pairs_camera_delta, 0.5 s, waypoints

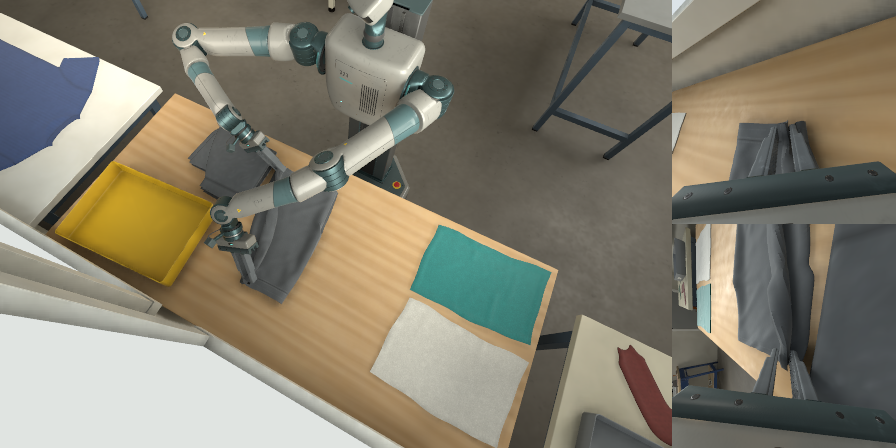R -215 -214 1333, 61 59 53, -62 -6 78, 21. L -293 181 1165, 17 86 48, -89 -7 44, 21. Base. Camera 1986, 1 -38 -92

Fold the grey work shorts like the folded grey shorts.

R: position x=-5 y=+1 z=-3 rotation rx=+0.0 ry=+0.1 rz=+0.0 grip=+5 | L: position x=-2 y=-4 z=+3 grip=+5 | base forward=+0 left=+0 turn_left=+0.0
